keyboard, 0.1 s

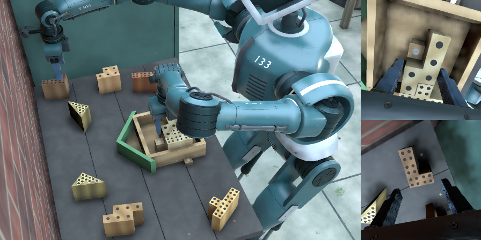R -386 1031 1198, -1 100 0, -9 0 100, 67. L -29 1072 978, 0 100 1, 95 0 32, 57. Base. Camera 1147, 0 73 68, 100 0 0

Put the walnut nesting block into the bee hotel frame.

R> f10 q1 L> a3 r13 s4
